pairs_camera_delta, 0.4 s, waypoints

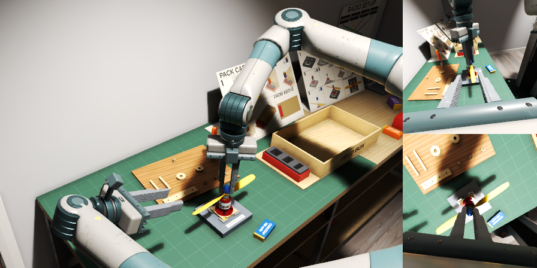R 72 153 1072, -5 83 56, 100 5 1, 19. L -76 162 925, 68 -1 73, 66 44 -61, 45. Base. Camera 835, 5 -83 -56

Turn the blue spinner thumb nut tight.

R: position x=-1 y=+0 z=+1 rotation rx=+0.1 ry=-1.6 rz=-1.2 grip=+13 | L: position x=+0 y=+0 z=+0 rotation rx=-0.1 ry=+0.0 rz=+0.0 | base forward=+0 left=+0 turn_left=+0.0
